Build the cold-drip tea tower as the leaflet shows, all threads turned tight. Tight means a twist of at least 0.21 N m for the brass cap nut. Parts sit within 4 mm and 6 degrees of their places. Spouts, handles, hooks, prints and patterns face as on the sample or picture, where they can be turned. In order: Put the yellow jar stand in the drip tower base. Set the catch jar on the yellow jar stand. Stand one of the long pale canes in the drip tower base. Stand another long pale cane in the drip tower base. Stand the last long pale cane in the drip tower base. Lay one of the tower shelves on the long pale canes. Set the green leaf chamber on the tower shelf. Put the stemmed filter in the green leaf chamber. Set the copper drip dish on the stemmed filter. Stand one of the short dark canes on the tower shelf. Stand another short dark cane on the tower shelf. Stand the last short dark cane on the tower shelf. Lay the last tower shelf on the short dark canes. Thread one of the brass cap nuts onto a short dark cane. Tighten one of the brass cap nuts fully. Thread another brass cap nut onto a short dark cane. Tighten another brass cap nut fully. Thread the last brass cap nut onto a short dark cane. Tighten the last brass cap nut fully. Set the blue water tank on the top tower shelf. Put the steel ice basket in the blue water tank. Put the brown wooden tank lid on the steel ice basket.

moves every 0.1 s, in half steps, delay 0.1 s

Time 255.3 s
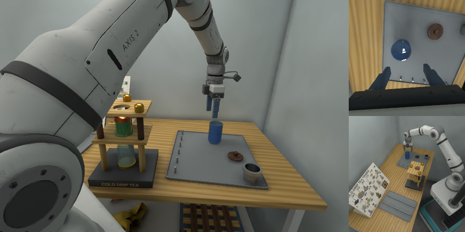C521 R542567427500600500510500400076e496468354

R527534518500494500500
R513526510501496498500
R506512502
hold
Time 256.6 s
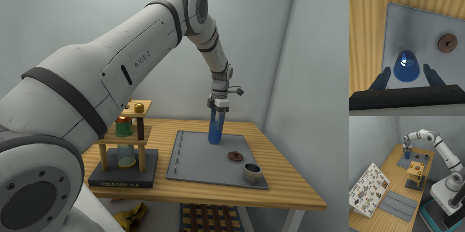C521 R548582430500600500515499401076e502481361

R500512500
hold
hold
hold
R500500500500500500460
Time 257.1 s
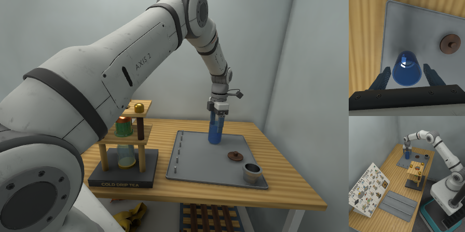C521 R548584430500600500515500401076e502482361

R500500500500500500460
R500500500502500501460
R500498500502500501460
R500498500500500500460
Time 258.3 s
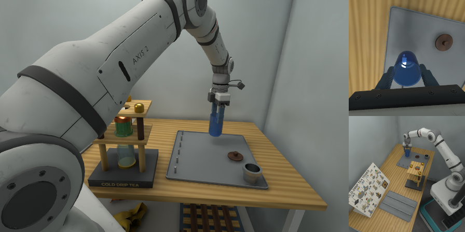C521 R547569430500600500515500401059e499473357

R461406478500496500500
R451410472500494500500
R442418466497494501500
R435426463497494501500
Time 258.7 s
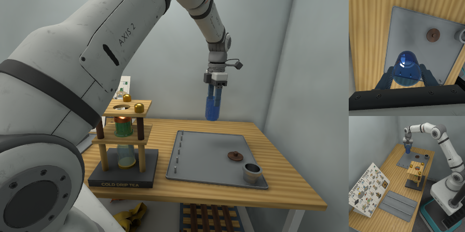C521 R540552426500600501518501402059e493463350

R430434461500494500500
R425438457500492500500
R422444453500492500500
R422452453499494502500
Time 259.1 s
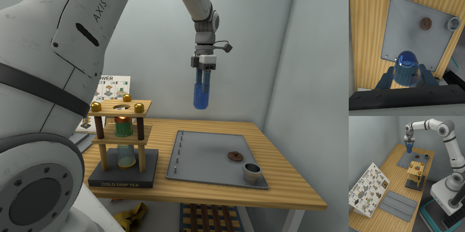C521 R525537417500600500523500403059e482450339

R418456452499494502500
R416460451500494500500
R414464450500494500500
R414468450497494501500
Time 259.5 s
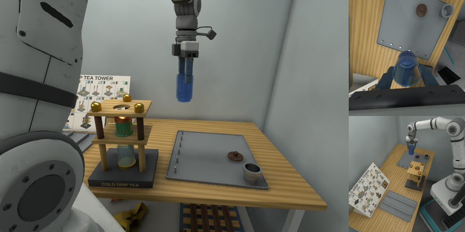C521 R507527407500600500527500404059e471440325

R414470450497494501500
R412474450500492500500
R411476449500492500500
R411480449499494502500
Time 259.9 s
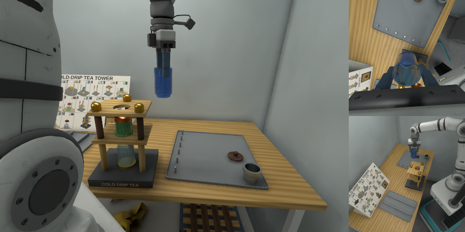C521 R488521397501600500532500405059e462434311

R412484450499494502500
R415488453500494500500
R428494460500494500500
R442500468499496502500
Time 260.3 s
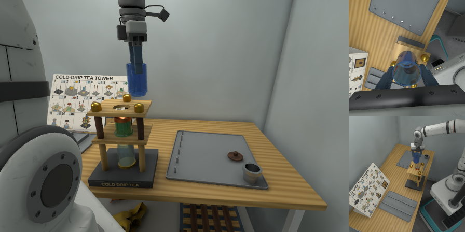C521 R469517386501600500537500407059e456431297

R461504478499498502500
R477504487
R490504494
hold
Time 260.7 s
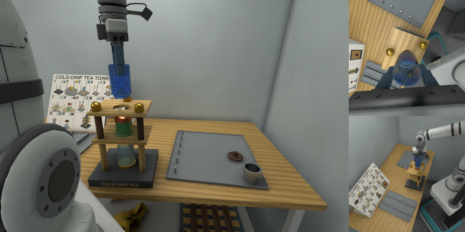C521 R459518380500600500539500408059e455431291

R499500502500498500500
hold
R500498500
R500502500
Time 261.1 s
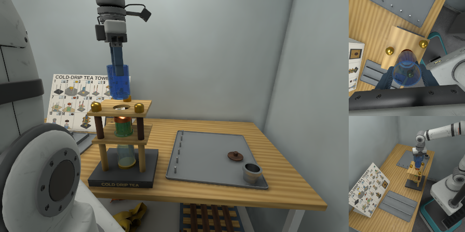C521 R459518381500600500540500408059e455431292

R500516500
R500532500
R500536500
R500532500
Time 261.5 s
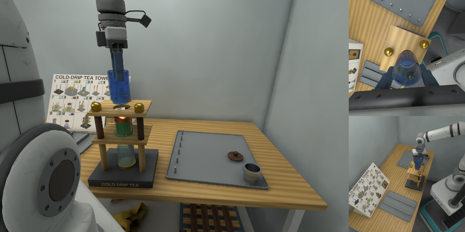C521 R459523381500600500540500408059e455431293

R501526498
R500520500
R500510500
hold
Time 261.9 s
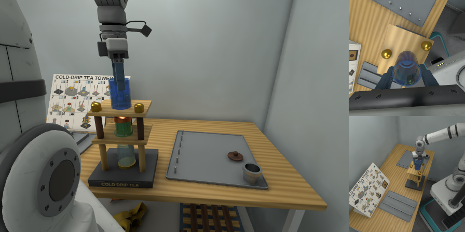C521 R459528381500600500540500408059e455431295

hold
R500502500500500500513
hold
hold
hold
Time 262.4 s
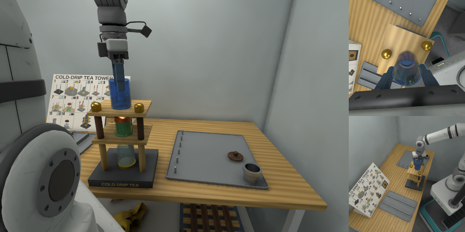C521 R459529381500600500540500408064e456431295

hold
R501498498
R500488500
R500472500
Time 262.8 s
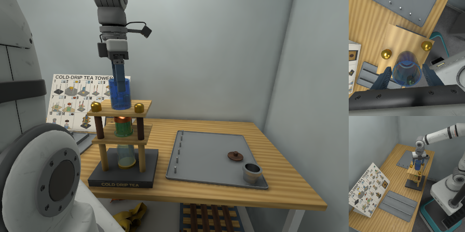C521 R459528380500600500540500408072e456431296

R504458500
R512450498
R534460496
R568480493500498500500
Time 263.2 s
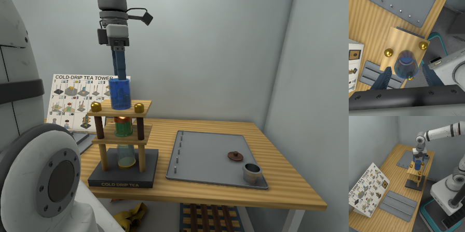C521 R461519380500600500540500408072e455431292

R590504491500496500504
R601522489498494499500
R603534490498494499500
R603542490500494500500
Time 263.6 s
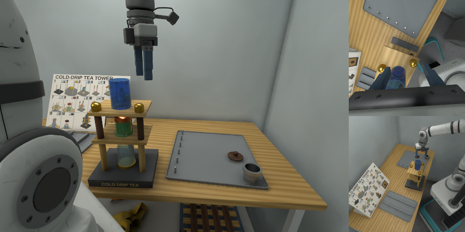C521 R481521378500600500543500410076e457431293

R603546490501494498500
R601548489501492498500
R600552488499492497500
R599554490499494497500
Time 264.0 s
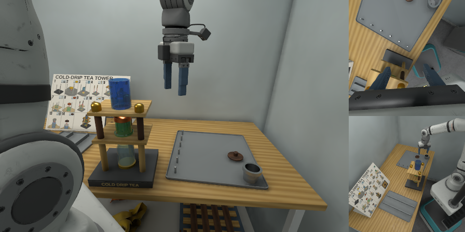C521 R502531375499600500547500412076e462432300

R597556489501494498500
R597558489500492500500
R594560491500492500500
R594564492501494498500
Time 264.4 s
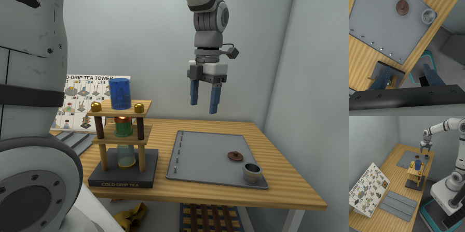C521 R523543373499600500552500414076e472435310

R592566492499494497500
R590568491499492497500
R587572492501494498500
R583574492501494498500
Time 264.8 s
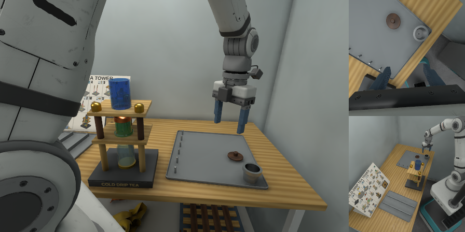C521 R543557371499600499556500417076e487441319

R578578493501492498500
R572582492500492500500
R559578493500494500500
R543570496501496498500
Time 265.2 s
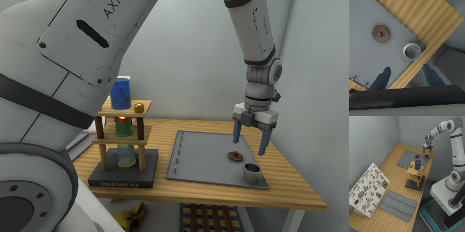C521 R561576368499600500560500420076e506454327

R525556497501496498500
R512540498
R504524500
hold
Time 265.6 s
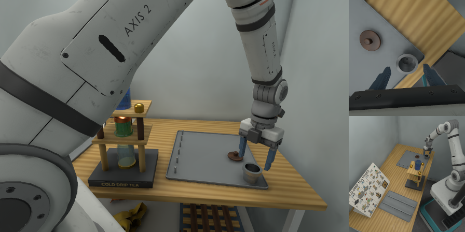C521 R564586368499600500562500421076e511460330

hold
R500498500
hold
R500508500
R500522500
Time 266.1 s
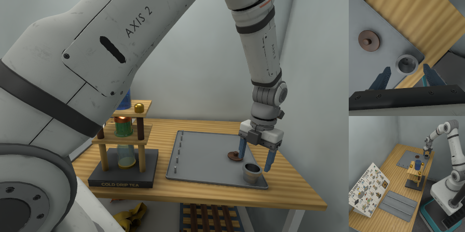C521 R564586368500600500562500421076e512460330

R500530500500498500500
R500530500
R500520500
R500508500
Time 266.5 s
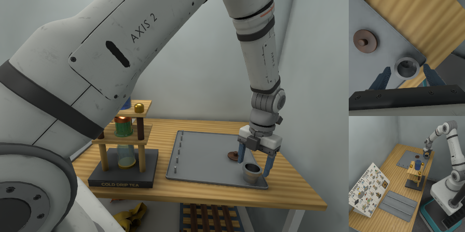C521 R564592368500600500562500422076e514463332

hold
hold
R500500500500500500460
R500500500500500500460
R500500500500500500460
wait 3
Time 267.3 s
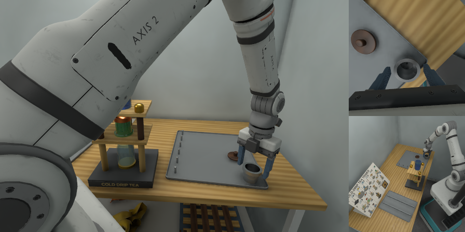C521 R564593368500600500562500422076e515464332

R498498499500500500460
R498498499500500500460
R500498500500500500490
R500500500500500500490
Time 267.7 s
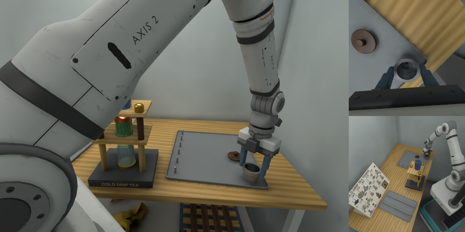C521 R564593368500600500562500422059e515464332

R500492500500500500490
R500474500
R496450499
R491426501
R480412501500498500500
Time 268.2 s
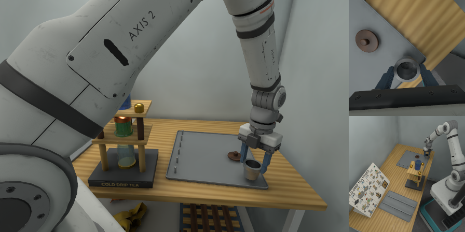C521 R564587368500600500562500422059e512461330

R469406503
R458406503500496500500
R450408506500494500500
R441412507499494502500
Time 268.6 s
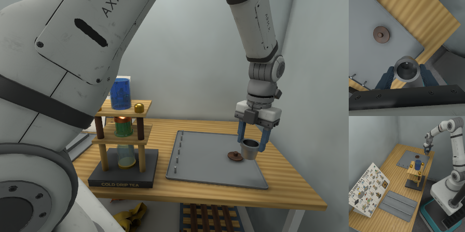C521 R558568369500600500564500423059e501450324

R437418507499494502500
R431424507500494500500
R428426508500494500500
R423428508499494502500
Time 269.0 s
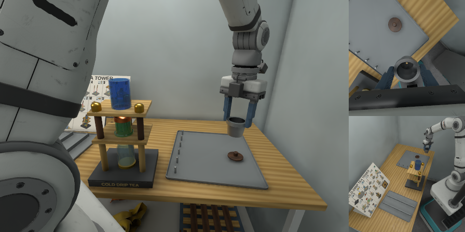C521 R544550370500600500567500426059e486441317

R421432509499494502500
R416438510500494500500
R415440509500494500500
R415442509499494502500
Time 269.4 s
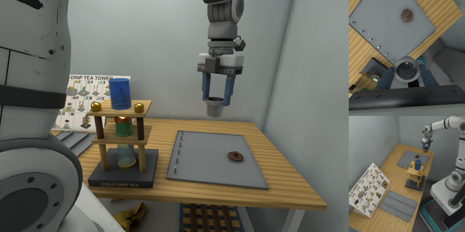C521 R527535373501600500571499429059e473435309

R415446509499494502500
R412448510
R408450510500494500500
R407452512500494500500
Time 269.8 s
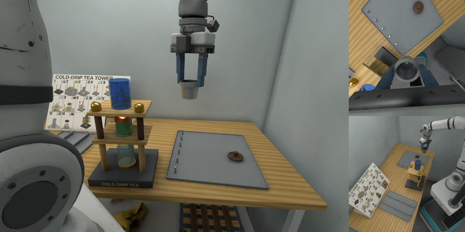C521 R508523375501600499573499432059e463432300

R407456512501494503500
R405460511501494503500
R403462511499494502500
R402466512499494502500
